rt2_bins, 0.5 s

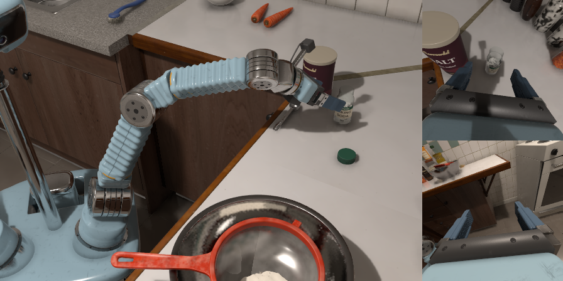R 336 -280 936, 73 64 -26, 64 -76 -10, 94. L 166 787 996, -18 80 -58, 98 22 0, 86. Camera 1061 351 1681, -76 12 -64, 20 98 -5

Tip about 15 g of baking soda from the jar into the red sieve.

0 128 128 128 128 128 128 0 122 169 99 128 128 128 62
